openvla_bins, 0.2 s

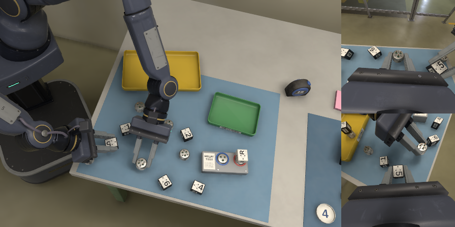R -174 86 842, 64 15 75, 27 88 -40, 29. L -82 136 833, -27 95 13, -96 -28 8, 32. Camera 865, 6 -43 -90

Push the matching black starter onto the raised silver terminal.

133 112 107 130 115 103 1 121 100 125 126 141 156 50
